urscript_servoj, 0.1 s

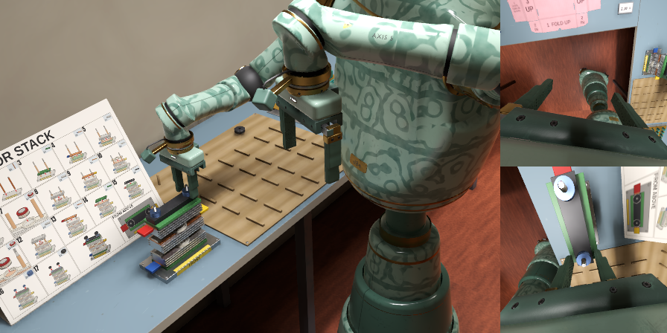R joints 34 33 -32 94 91 -130 57, 453 -276 169, 0 -1 -100, 34 -94 1, 39. L joints 132 47 -110 99 158 -119 89, 427 255 526, 0 0 -100, 0 -100 0, 110. Torso joints 473. Base. Camera 880 987 1068, -36 -76 -54, -88 47 -8
servoj([0.5854, 0.5777, -0.5654, 1.6371, 1.5849, -2.2776, 0.9952]) # right
rq_move(164) # right
servoj([2.3076, 0.8198, -1.9215, 1.7239, 2.7565, -2.0717, 1.5496]) # left
rq_move(0) # left
set_torso([0.473])
set_base([0.000, 0.000, 0.0000])

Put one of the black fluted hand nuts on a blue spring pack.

servoj([0.5785, 0.5903, -0.5654, 1.6576, 1.5980, -2.2833, 1.0085]) # right
set_base([0.000, 0.000, -0.0004])
